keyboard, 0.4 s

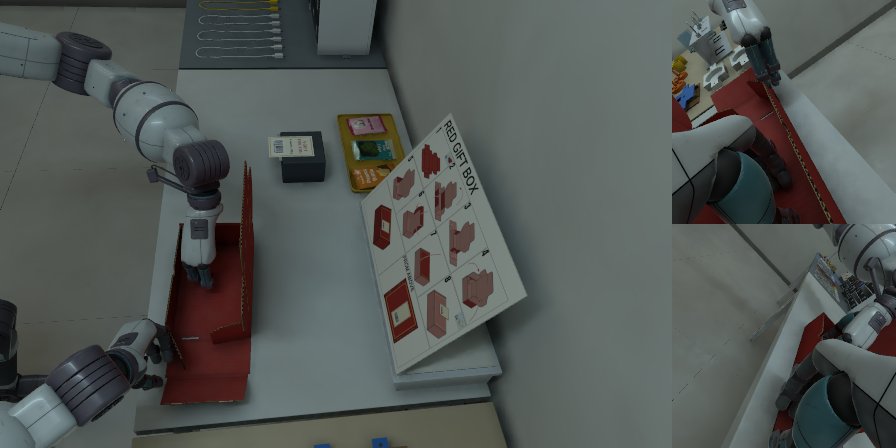R -263 916 377, 23 97 1, -6 0 100, 25, tips 21 35 153, 30 81 155, 6 81 154. L -220 927 621, -2 98 19, -9 -20 98, 28, tips 21 -32 154, 29 -80 153, 6 -83 154. Base. Camera 953, 6 77 63, 100 -8 0

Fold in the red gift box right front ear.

R> d36 w30 j9 L> z7 index 0 -4 1 middle 0 -1 1
